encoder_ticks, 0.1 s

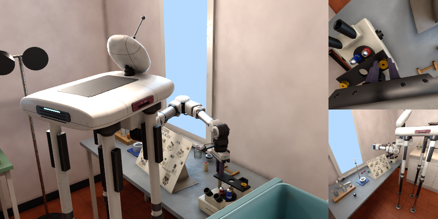R joints -3 96 93 127 87 84 94, 430 -335 169, 0 0 -100, 60 80 0, 25. Torso joints 671. Base. Camera -938 -944 1026, 78 53 -33, 56 -83 -3
2016,3143,3106,3489,3034,3001,3114,25,671,0,0,2048

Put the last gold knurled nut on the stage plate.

2016,3136,3106,3489,3039,3006,3472,19,670,0,0,2048
